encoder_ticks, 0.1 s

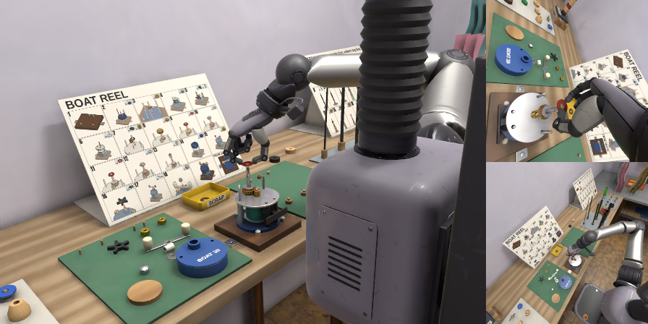R joints 149 70 49 129 -74 -55 12, 408 -128 133, 0 0 -100, 74 68 0, 10, tips 14 23 91, 15 54 92, 6 37 54, -9 35 48. Torso joints 597. Base. Camera -158 409 429, 69 -64 -35, -69 -72 -5
3744,2848,2601,3517,1204,1420,2182,10,14,23,91,15,54,92,6,37,54,-9,35,48,597,0,0,2048

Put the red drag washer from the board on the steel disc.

3743,2849,2601,3513,1206,1418,2177,0,14,25,89,16,48,90,6,37,54,-9,35,48,597,0,0,2048
